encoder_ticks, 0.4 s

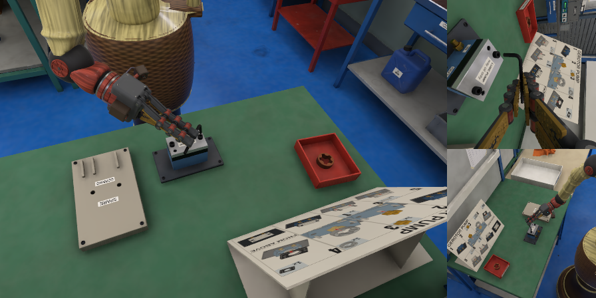R joints 10 7 52 102 97 60 -70, 557 152 136, 41 80 -43, 18 39 90, 5. Torso joints 263. Base. Camera 953 166 619, -59 11 -80, 11 99 5
2161,2132,2636,3205,3151,2735,1253,5,263,0,0,2048

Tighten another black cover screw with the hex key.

2173,2178,2611,3156,3045,2778,1268,0,263,0,0,2048
